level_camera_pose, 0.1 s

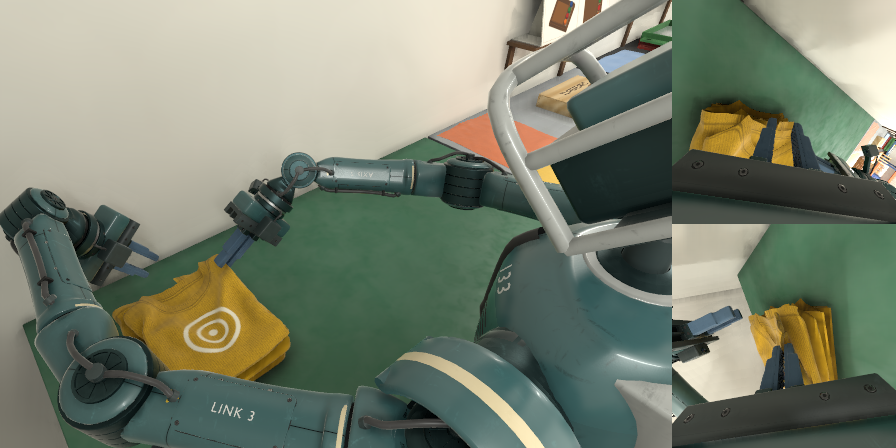R -205 544 594, -65 61 -45, 50 79 36, 4. L -335 527 570, 32 83 46, 47 -56 68, 22. Base. Camera 638, -1 62 79, 100 1 0
R449636399435561455550579536004 L416632393532583546547444568022 B500500500

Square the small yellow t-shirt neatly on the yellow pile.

R449636399435561455550579536001 L414629387532581548545442568022
